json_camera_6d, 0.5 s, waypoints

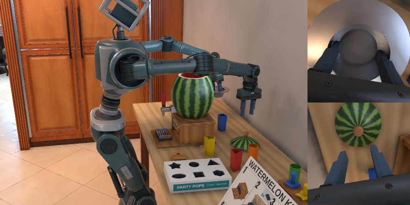R 454 49 1631, -1 94 33, -94 11 -33, 40. L 386 -71 2048, 16 91 38, 37 31 -88, 64. Base. Camera 750, -1 -95 -33
{"right": {"position": [0.454, 0.049, 1.631], "rotation": [0.348, 0.311, -0.884, -0.937, 0.107, -0.331], "gripper": 0.040}, "left": {"position": [0.386, -0.071, 2.048], "rotation": [0.916, -0.282, 0.285, 0.367, 0.306, -0.878], "gripper": 0.064}, "base": [0.000, 0.000, 0.000]}

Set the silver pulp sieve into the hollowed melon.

{"right": {"position": [0.454, 0.048, 1.631], "rotation": [0.348, 0.311, -0.884, -0.937, 0.108, -0.331], "gripper": 0.040}, "left": {"position": [0.335, -0.132, 1.953], "rotation": [0.983, -0.182, 0.030, 0.088, 0.324, -0.942], "gripper": 0.067}, "base": [0.000, 0.000, 0.000]}
